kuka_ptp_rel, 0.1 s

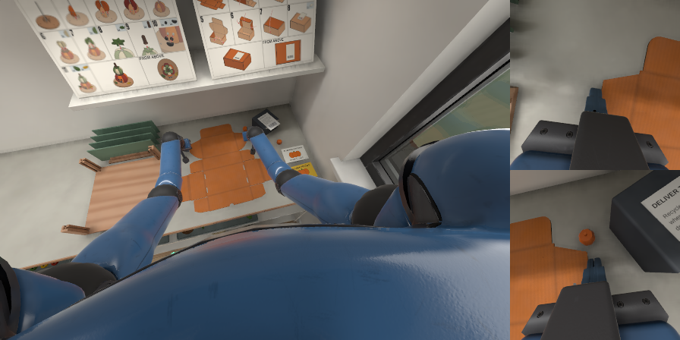R joints -9 28 52 -6 -42 10, 718 -129 18, 61 3 -79, 3 -100 -1, 1. L joints 2 34 47 1 -57 -1, 709 238 17, 41 0 -91, 4 -100 1, 0. Torso joints 725. Base. Camera 89 -15 830, 44 -11 -89, -23 -97 0

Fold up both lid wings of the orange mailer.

R: PTP_REL {A1 -0.08, A2 -0.14, A3 0.29, A4 -0.08, A5 -0.14, A6 0.11}
R: GRIP(5.0)
L: PTP_REL {A1 -0.02, A2 -0.18, A3 0.87, A4 0.51, A5 -0.76, A6 -0.06}
